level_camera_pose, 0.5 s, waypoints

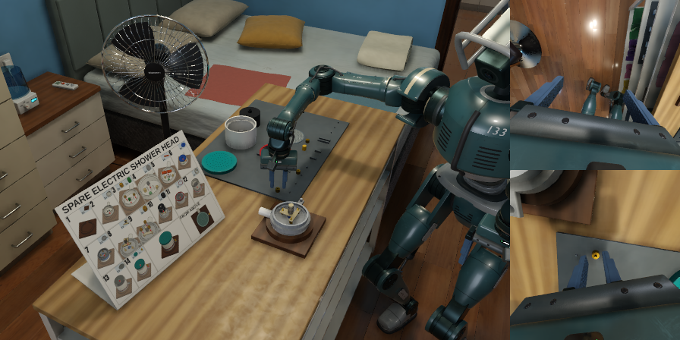R 72 961 1166, 1 100 0, -100 0 8, 27. L 490 765 639, 0 100 0, -76 0 65, 110. Base. Camera 1802, 0 61 79, 100 0 0
R518740541501600500400500508027 L623691410500600500424500565110 B500500500

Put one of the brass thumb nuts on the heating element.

R518744542500600501400500508027
